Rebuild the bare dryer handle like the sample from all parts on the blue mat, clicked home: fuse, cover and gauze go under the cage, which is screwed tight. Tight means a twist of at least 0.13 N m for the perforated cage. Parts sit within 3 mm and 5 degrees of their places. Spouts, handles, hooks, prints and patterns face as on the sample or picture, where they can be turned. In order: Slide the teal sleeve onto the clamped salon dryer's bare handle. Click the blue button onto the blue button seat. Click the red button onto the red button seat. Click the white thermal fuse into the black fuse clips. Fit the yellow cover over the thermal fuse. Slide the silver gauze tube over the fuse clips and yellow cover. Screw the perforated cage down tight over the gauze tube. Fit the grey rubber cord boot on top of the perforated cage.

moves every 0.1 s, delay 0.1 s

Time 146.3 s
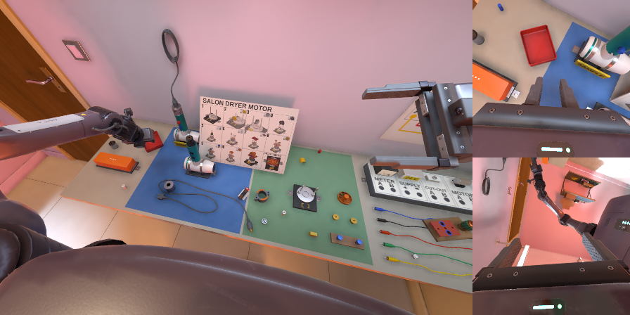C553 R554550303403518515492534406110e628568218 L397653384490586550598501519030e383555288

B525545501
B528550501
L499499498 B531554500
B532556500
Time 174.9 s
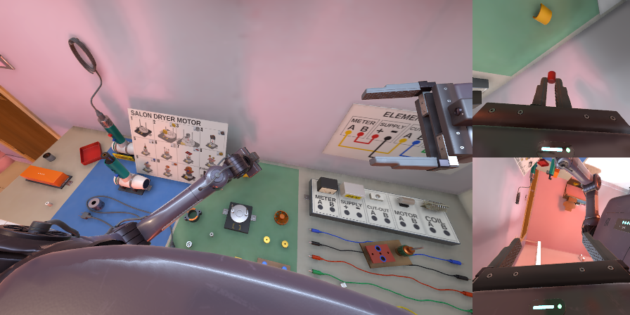C554 R554550303403519515492534406110e628568218 L519657361540567562443465574013e428620267

L474491485513512505500
L473492486513511505500
L472492488513511505500
L471493489513511505500
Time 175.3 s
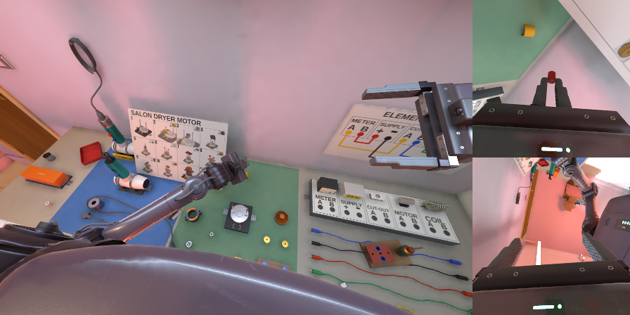C554 R554550303403519515492534406110e628568218 L508653354547558567460447575013e410614262

L471493490514510505500
L471494491514509505500
L470494492514509505500
L469494493514509506500
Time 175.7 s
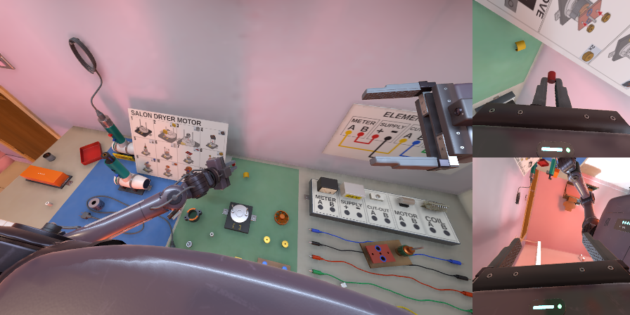C554 R554550303403519515492534406110e628568218 L496650350553548570477429567013e395604258

L470495495515509506500
L470495496515508506500
L469495496515507506500
L469494497515507506500
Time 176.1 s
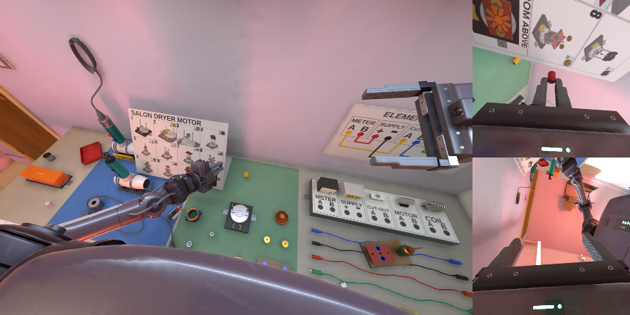C554 R554550303403519515492534406110e629568218 L482648347559538572493415551013e385592256

L469494497516507506500
L469493497516506506500
L469493497516505505500
L470493496516505506500
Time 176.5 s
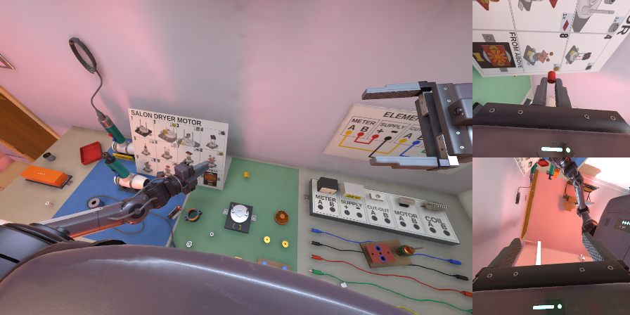C554 R554550303403519515492534406110e629568218 L469645346563527573506405530013e378582255

L470492495516505506500
L471491494516504506500
L476492494514503505500
L482493494510502503500
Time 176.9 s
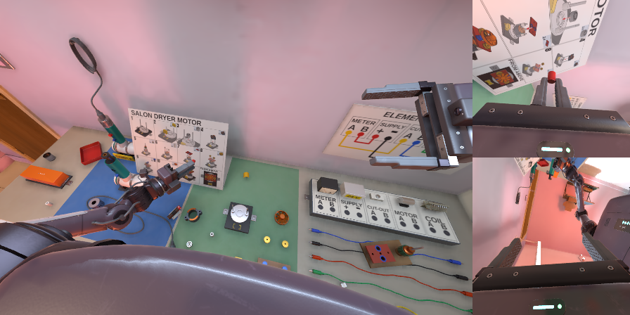C554 R554550303403519515492534406110e629568218 L456642344567515573516402505013e375574255

L491495496506501502500
hold
L500500500500500500500
hold
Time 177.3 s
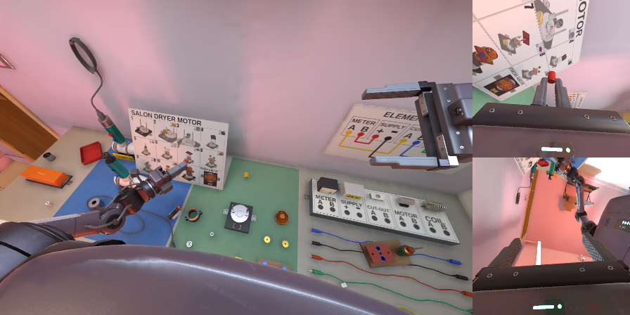C554 R554550303403519515492534406110e629568218 L451640343568510573520402495013e375572255

L500499499
B497505500
B492514500
B486524500
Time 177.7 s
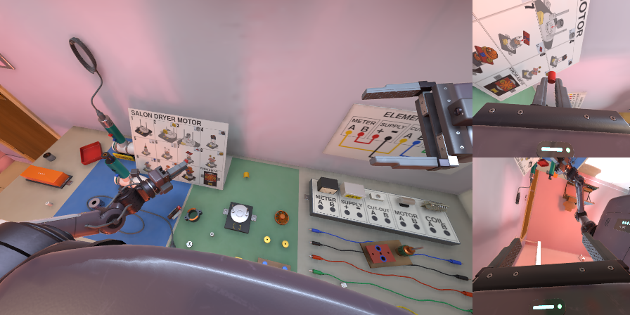C554 R554551303403519515492534406110e628568218 L451640343568511573520402496013e374572255

B481533500
B476541500
B472548500
B470552501
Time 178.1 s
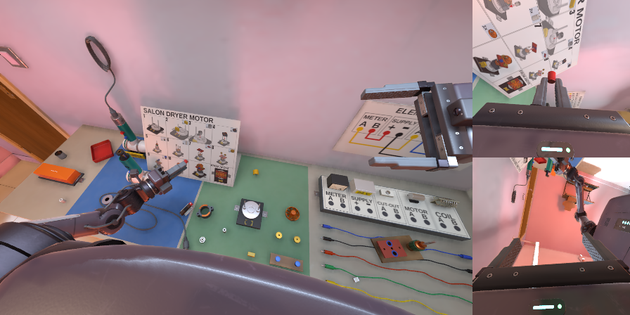C554 R553550303403519515492534406110e628568218 L450640342568511573520402496013e373572255

B468555501
B467556500
B468555500
B469553501
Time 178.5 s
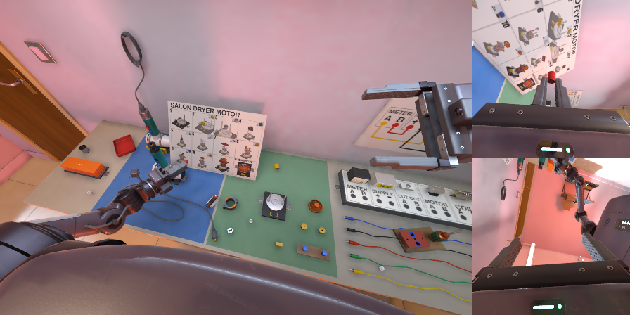C554 R554550303403519515492534406110e629568218 L451640343568511573520402496013e375572255

B471550501
B474544500
B479536500
B484528500
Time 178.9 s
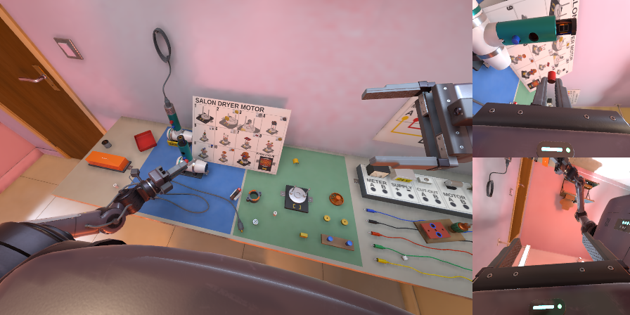C554 R554550303403519515492534406110e630568218 L451640343568510573520402496013e376572256

B489520500
B494510500
hold
hold
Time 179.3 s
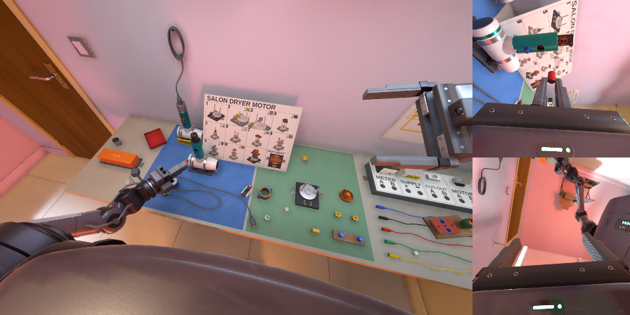C554 R555550303403519515492534406110e630568218 L452640343568510573520402496013e376572256

hold
hold
hold
L499505506
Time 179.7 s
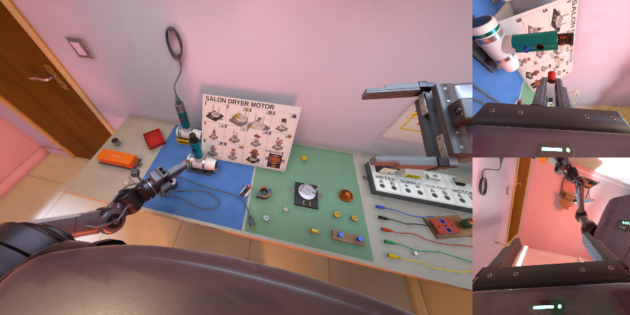C554 R554551303403519515492534406110e628568218 L451640343568511573520402496013e374572255

L502512515
L505516523
L506517528
R501500499 L505510525
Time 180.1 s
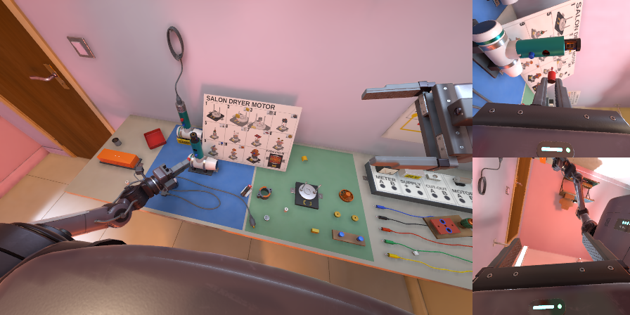C554 R554550303403519515492534406110e629568218 L452645349568510573520402495013e378580255

L504503518
L502500509
L500499502500500500500
hold
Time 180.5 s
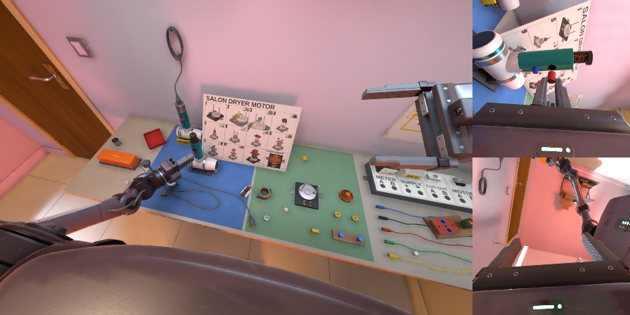C554 R554550303403519515492534406110e629568218 L454648358568510573520402495013e381586257

hold
hold
hold
L501499499
hold
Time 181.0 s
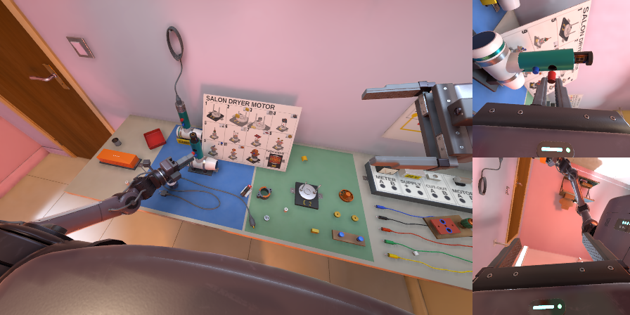C554 R554551303403519515492534406110e629568218 L454648358568511573520402496013e381586257

hold
hold
L501499503
L502499507
L503499508
